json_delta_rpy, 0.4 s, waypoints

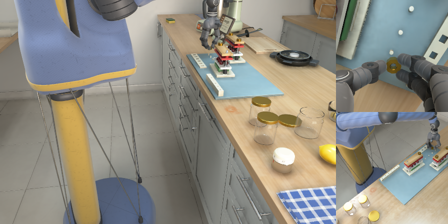R 787 231 1007, 1 0 -100, -100 -7 -1, 16, tips 0 -20 176, 15 18 178, -15 18 178. Base. Camera -205 -1273 1518, 37 79 -48, 91 -42 0

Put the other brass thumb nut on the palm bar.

{"arm": {"position": {"x": -24.2, "y": -75.6, "z": 73.0}, "rotation": {"roll": -0.2, "pitch": 0.4, "yaw": 34.0}, "grip": 0.01, "thumb": {"thumb_x": 0.0, "thumb_y": 10.4, "thumb_z": -3.9}, "index": {"index_x": 0.0, "index_y": -8.7, "index_z": -2.9}, "middle": {"middle_x": 0.0, "middle_y": -8.2, "middle_z": -2.7}}, "base": {"forward": 0.0, "left": 0.1, "turn_left": 0.0}}
